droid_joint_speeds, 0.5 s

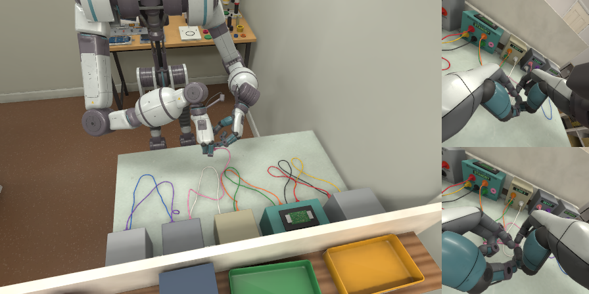R joints 47 12 -68 118 0 -104 80, 501 162 104, 2 14 -99, 99 -15 0, 0, tips 20 43 132, 27 71 136, 9 55 79. L joints -8 24 10 131 60 -57 45, 467 185 133, 11 -87 -47, -95 -23 19, 11, tips 17 -36 152, 23 -82 154, 9 -54 93. Torso joints 536. Base. Camera 1180 28 943, -63 17 -76, 21 98 4

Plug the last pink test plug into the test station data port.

[-0.11, 0.44, 0.01, 0.19, 0.10, 0.35, -0.10, 1.00, 0.004, 0.002, 0.000, 0.000, 0.000, 0.000, 0.000, 0.002, -0.002, 0.03, -0.11, -0.15, -0.04, -0.18, 0.04, 0.00, 0.89, -0.001, 0.001, 0.000, 0.000, 0.000, 0.000, 0.000, 0.000, 0.000, 0.001, 0.000, 0.000, 0.000]
